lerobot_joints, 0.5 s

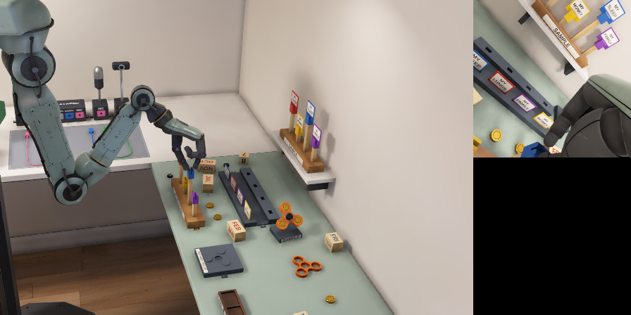R joints -22 5 137 -25 -101 0, 518 87 955, 11 -25 -96, 99 6 10, 1, tips 19 41 148, 21 70 150, 8 53 89, -13 48 80. Torso joints 612. Base. Camera 388 -1562 1945, 14 85 -50, 99 -13 6
{"j1.pos": -22.1, "j2.pos": 4.9, "j3.pos": 136.8, "j4.pos": -24.7, "j5.pos": -101.5, "j6.pos": 0.3, "grip.pos": 1, "thumb_x.pos": 19.3, "thumb_y.pos": 40.8, "thumb_z.pos": 148.3, "index_x.pos": 21.4, "index_y.pos": 69.9, "index_z.pos": 150.0, "middle_x.pos": 7.6, "middle_y.pos": 52.7, "middle_z.pos": 89.5, "ring_x.pos": -13.3, "ring_y.pos": 48.4, "ring_z.pos": 79.9, "t1.pos": 611.8, "forward.pos": 0.0, "left.pos": 0.0, "turn_left.pos": 0.0}

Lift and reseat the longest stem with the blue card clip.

{"j1.pos": -22.2, "j2.pos": 2.0, "j3.pos": 135.0, "j4.pos": -24.5, "j5.pos": -97.2, "j6.pos": 2.3, "grip.pos": 0, "thumb_x.pos": 20.4, "thumb_y.pos": 47.0, "thumb_z.pos": 146.5, "index_x.pos": 22.3, "index_y.pos": 63.0, "index_z.pos": 147.7, "middle_x.pos": 7.5, "middle_y.pos": 52.8, "middle_z.pos": 86.5, "ring_x.pos": -13.3, "ring_y.pos": 48.4, "ring_z.pos": 76.9, "t1.pos": 611.6, "forward.pos": 0.2, "left.pos": 0.0, "turn_left.pos": 0.0}
